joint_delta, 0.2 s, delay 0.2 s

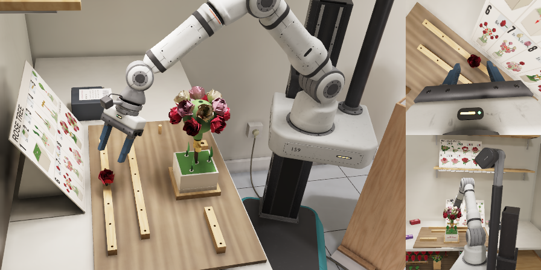R joints 58 39 88 21 30 -51, 455 -565 146, 36 -24 -90, -41 -91 8, 62. Torso joints 487. Base. Camera 1344 -227 870, -82 -9 -57, -16 98 8

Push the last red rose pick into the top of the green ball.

R511581467597484389500 B500500500
